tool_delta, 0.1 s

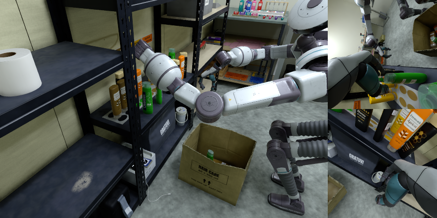R 334 763 1444, 13 99 -7, -87 15 47, 51, tips 21 22 153, 30 94 155, 6 94 154. L -34 519 1197, -17 77 62, -95 4 -32, 42, tips 22 -27 153, 30 -89 155, 6 -89 155. Base. Camera 1339, 0 55 83, 100 0 0

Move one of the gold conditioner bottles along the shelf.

R500500500t500500500 L493511484487500482504t500503500i500497500m500497500
